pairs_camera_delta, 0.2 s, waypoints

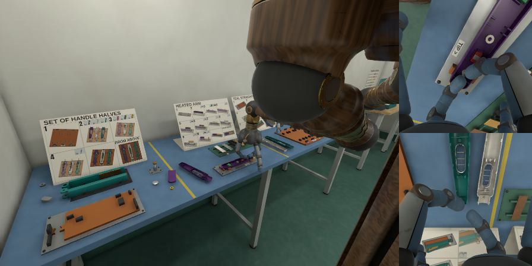R 508 -41 1220, -1 92 39, -97 -10 20, 12, tips 0 -16 162, 144 0 159, 0 16 162, -146 0 158. L 267 139 1005, -1 92 39, -96 10 -28, 5, tips 0 12 163, 121 0 174, 0 -12 163, -126 0 172. Base. Camera 1339, 2 -92 -39

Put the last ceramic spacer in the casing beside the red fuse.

R: position x=+0 y=+0 z=+0 grip=+1 thumb thumb_x=+0 thumb_y=+0 thumb_z=+0 index index_x=+2 index_y=+0 index_z=-2 middle middle_x=+0 middle_y=+0 middle_z=+0 ring ring_x=+0 ring_y=+0 ring_z=+0 | L: position x=+0 y=+0 z=+0 rotation rx=+0.0 ry=+0.0 rz=+0.0 grip=-5 thumb thumb_x=+0 thumb_y=+0 thumb_z=-1 index index_x=+0 index_y=+0 index_z=+0 middle middle_x=+0 middle_y=+2 middle_z=-1 ring ring_x=+0 ring_y=+0 ring_z=+0 | base forward=+0 left=+0 turn_left=+0.0
